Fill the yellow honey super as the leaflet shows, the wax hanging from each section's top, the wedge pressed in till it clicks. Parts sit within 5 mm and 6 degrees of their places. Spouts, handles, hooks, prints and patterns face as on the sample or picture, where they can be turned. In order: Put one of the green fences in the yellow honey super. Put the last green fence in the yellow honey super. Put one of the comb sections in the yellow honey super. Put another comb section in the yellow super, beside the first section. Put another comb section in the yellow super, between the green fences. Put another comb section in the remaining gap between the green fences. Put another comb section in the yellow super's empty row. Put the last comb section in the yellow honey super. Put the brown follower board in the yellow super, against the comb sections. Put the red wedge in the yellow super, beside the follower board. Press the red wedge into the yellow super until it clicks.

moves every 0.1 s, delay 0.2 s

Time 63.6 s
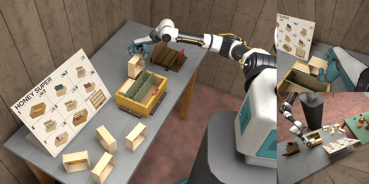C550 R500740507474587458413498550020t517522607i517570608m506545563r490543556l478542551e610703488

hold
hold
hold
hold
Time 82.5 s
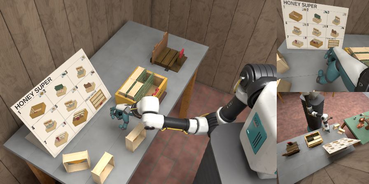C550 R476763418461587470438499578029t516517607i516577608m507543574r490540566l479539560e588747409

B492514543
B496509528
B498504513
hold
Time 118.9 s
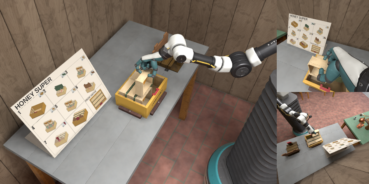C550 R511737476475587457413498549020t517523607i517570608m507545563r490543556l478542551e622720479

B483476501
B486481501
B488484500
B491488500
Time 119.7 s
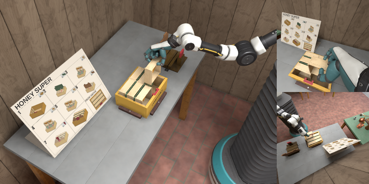C550 R521737495474587457413498548020t517523607i517570608m507545563r490543556l478542551e632720497

R503500500
R506502502
R506504502
R503504500
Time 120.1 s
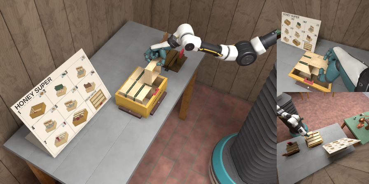C550 R521738494475587457413498548020t517523607i517570608m507545563r490543556l478542551e632721497

R501502499
hold
hold
hold
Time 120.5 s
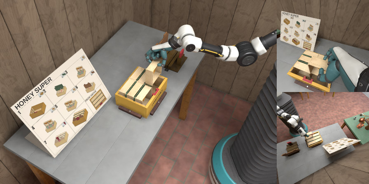C550 R522740495475587457413498549020t517523607i517570608m507545563r490543556l478542551e633722498

hold
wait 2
R503502498
R504506498
R503510497
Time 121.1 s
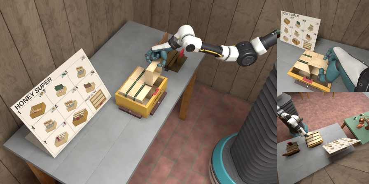C550 R522740495475587457413498549020t517523607i517570608m507545563r490543556l478542551e634722498

R500511498
R500512498
R500511499
R501511499
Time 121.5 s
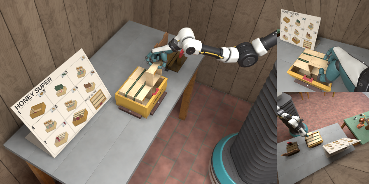C550 R523744495475587457413498548020t517523607i517570608m507545563r490543556l478542551e635723497

R501509499
R501505499
hold
R501498499
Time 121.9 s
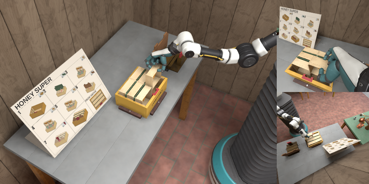C550 R522749494475587457413498548020t517523607i517570608m507545563r490543556l478542551e635724497

hold
hold
R501505500
R501513500
R501523500
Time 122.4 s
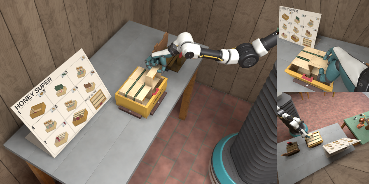C550 R522750494474587457413498549020t517523607i517570608m507545563r490543556l478542551e635724497

R501527500
R501527500
R501522499
R501515499
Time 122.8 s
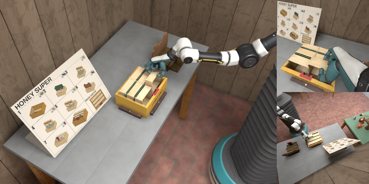C550 R522760495475587457413498548020t517523607i517570608m507545563r490543556l478542551e636725497

R501510499t500504499i501494498
R501504499t500501499i500498499
Rt500499500i500501500
Rt500496500i500503500
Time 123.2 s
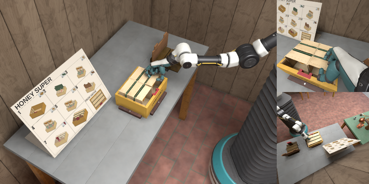C550 R522766495475587457413498548020t517523607i517570608m507545563r490543556l478542551e637725497

Rt499495501i499505500
Rt499497500m500499502r500499502l500499501
Rm500499506r500499504l501498503
Rt500501499m500498507l501497504
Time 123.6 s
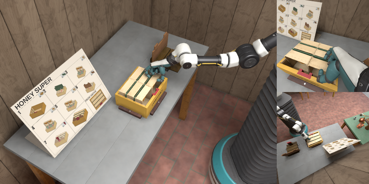C550 R522766495475587457413498549026t516518607i516574608m507545563r490542556l478542551e637725497

Rm500499507r500499506l501499505
Rm500500505
Rm500501504r500499505l500500503
Rr500500502
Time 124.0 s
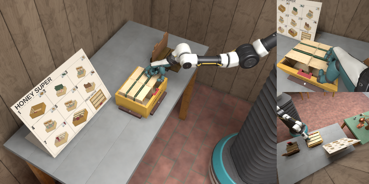C550 R522766495475587457413498549025t516519606i516575608m507543572r490541563l479539557e637725497

Rr500500502l500500502
hold
R501494500
R501486500
R501479500
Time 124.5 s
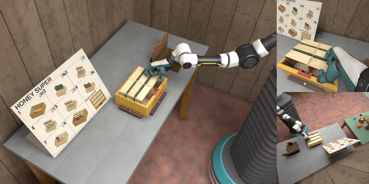C550 R522766495475587457413498549026t516519606i516575608m507544574r490540566l478539560e637725497

R501475499
R502479499
R501487499
hold
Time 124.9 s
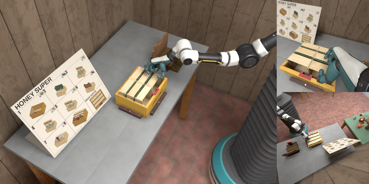C550 R522759495474587457413498549026t516519606i516575608m507544574r490540566l478539560e636725497

hold
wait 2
Rt501498504i499503505
Rt501491513i498513514
Rt501480517i499523515
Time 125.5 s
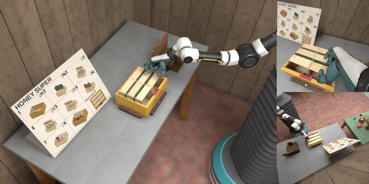C550 R522757495475587457413498549026t516519606i516575608m507544574r490540566l478539560e636725497

Rt499474511i500524508
Rt501479504
Rt500490500i501506499
Rt499496499
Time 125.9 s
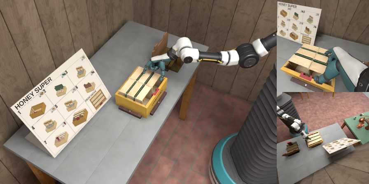C550 R522757495475587457413498549063t516495624i514602624m507544574r490540566l478539560e636725497

hold
hold
Rt499499500
hold
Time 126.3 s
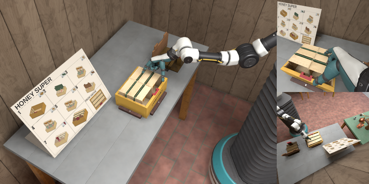C550 R522757495475587457413498549072t516488623i515605623m507544574r490540566l478539560e636725497

R502494500
R502487501501499500500
R501484506503495499500t500517502i500481502
R501488511506491497500
R502494516509488496500i500485501
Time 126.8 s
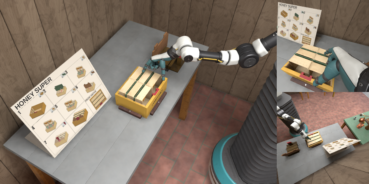C550 R522755495475587458412498548071t515488623i515605624m507544574r490540566l478539560e636725498

R502497519510486496500t500509499i500489500
R503497521511485496500t500509499i500495500
R503497522512484496500t500509500i500495500
R503497521512484497500t500505500i500497500
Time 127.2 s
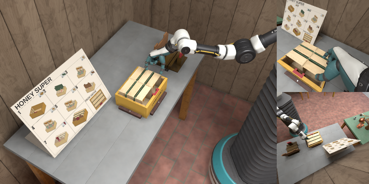C550 R523753502486593465405498532041t515507625i515582625m507544574r490540566l478539560e633721502

R503497521512484498500t500499500i500499500
R504497521512484499500t500504500i500495500m500500499r500500499l501500499
R504497521512484499500t500502500i500499500m500500501r501500500l501500500
R504497521513484500500t500504500i500496500m500499500r500500499
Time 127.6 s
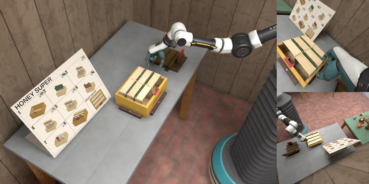C550 R524753512496598479400498510034t515513624i515579625m507544574r490540566l478539560e629717507

R504498521513484501500t500499500i500502500m500500501r500500501
R504498521513484501500t500499500
R505498521512484502500t500499500
R505498521512484502500
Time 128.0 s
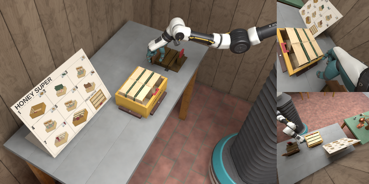C550 R525753521499600496401498487030t515515624i515577626m507544574r490540566l479539560e627714512

R506498521512484503500
R505498521512484504500
R506499520511484505500
R506498521511484505500
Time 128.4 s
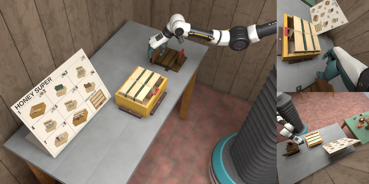C550 R527753532493599514407499462032t515515624i515579626m507544575r490540567l479539560e628713517

R506498521511484506500
R506498522510484507500
R506499522510484507500
R506499522510484507500
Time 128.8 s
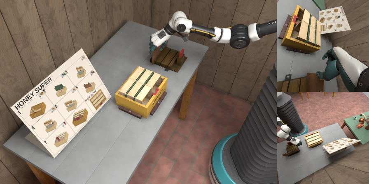C550 R528753540483595525416499445032t515515624i515579626m507544575r490540567l479539560e630714522

R506499522509484508500
R507499522509483509500
R506498522508484509500
R506499521507485509500
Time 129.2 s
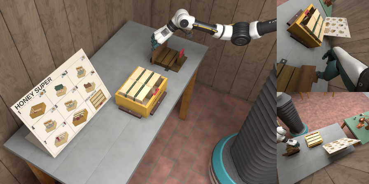C550 R529753550467589531431499428032t515515624i515579626m507544575r490540567l479539560e635716529

R505499519506487508500
R505499515505489506500
R504498510503492505500
R503498505502495503500
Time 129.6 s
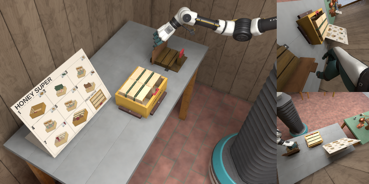C550 R530753558451581531447500416032t515515624i515579626m507544575r490540567l479539560e639716537

hold
hold
hold
hold
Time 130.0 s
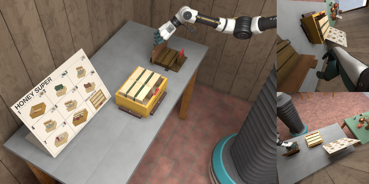C550 R530753560446579530452500412032t515515624i515579626m507544575r490540567l479539560e641715540

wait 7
R500503499
R499508499499500501500
R499513499
R500515499
R501514499
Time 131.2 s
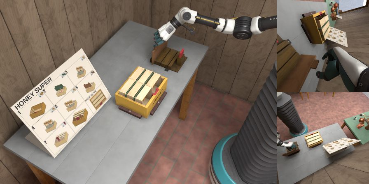C550 R530756560446579529452499412032t515515624i515579626m507544575r490540567l479539560e640715539

R502510499
R502504499
hold
hold
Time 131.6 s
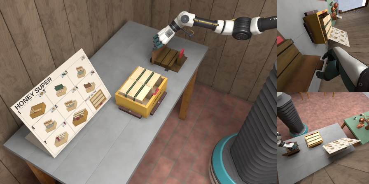C550 R529761560446579529452499412032t515515624i515579626m507544575r490540567l479539560e639715538

Rt500506500i500494500
Rt500512500i500488500
Rt500512500i500488500
Rt500500499i500499500r500500499
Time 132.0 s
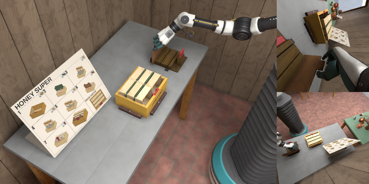C550 R530762560446579529452499412027t515518624i515575626m507544575r490540567l479539560e639715538

Rt501507498i501492498m500500498r500500498l500500499
Rt502517496i503483495m500500497r500500497l500500497
R501498499t502522494i503479493m500500497r500500497
Ri502480494m500500497r500500497l501500497
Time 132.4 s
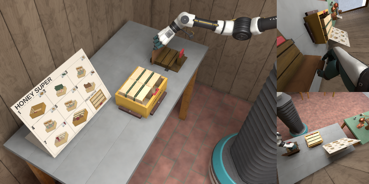C550 R530762560446579529452499412021t515521624i515571626m507544573r490540565l479539559e639715538

Rt502524494i502478494m500500497r500500497
Rt502523494m500500497r500500497l501501498
Rm500500497r500500497l500500498
hold
R502494499i503478493m500500497r500501497l500500498
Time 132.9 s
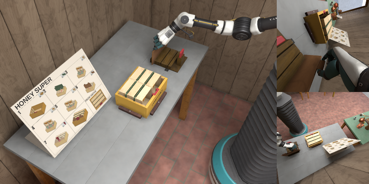C550 R529762560446579529452499412020t515522624i515570625m507544569r490540560l479540555e639714538

R502487499
R501480499m500500497l500501498
R501476499
R502471499t500524494m500501498r499501499l500501499
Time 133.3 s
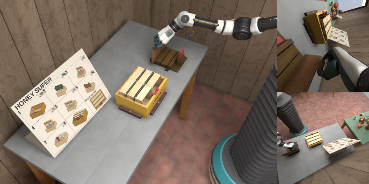C550 R529760560446579529452499412020t516522624i515570625m507544565r490541558l479540552e639715539

R502464499
R501456494
R499450485r500502499l500501499
R497454472
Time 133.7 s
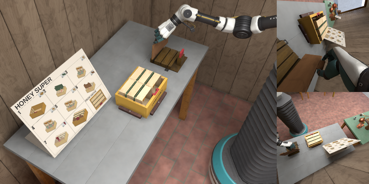C550 R530748560445579529452499412021t516522624i515570625m507545563r490542557l478541551e640714541

R495465458501500499500
R494479447
R493489442
R493495442
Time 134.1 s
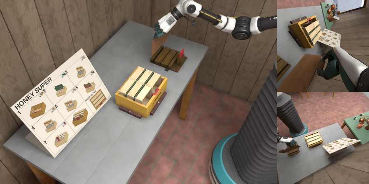C550 R528733548446579529452500412021t516522625i515570625m507545563r490543556l478542550e638714538

R493498442501500500500
R493498442
R493498441
R492497441501500500500
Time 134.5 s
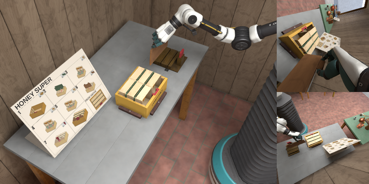C550 R525732525446579530452500413021t516522625i515570625m507545563r490543556l478542550e634718523

R493498441t499524493
R493498441
R493497442501500500500
R493497442
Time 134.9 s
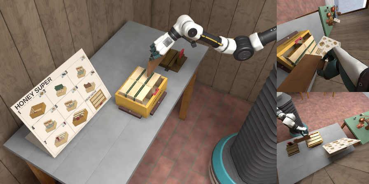C550 R521732502446579531452501413021t516522624i515570625m507545563r490543556l478542550e631719504

R493497442
R494498446
R495498453501500500500
R496498463
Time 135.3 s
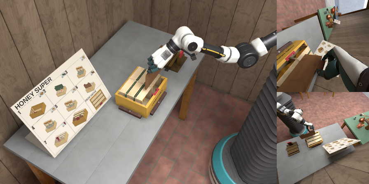C550 R518732479447579531452502413021t515522624i515570625m507545563r490543556l478542550e629715487

R497498473
R499497484
R501498493
hold
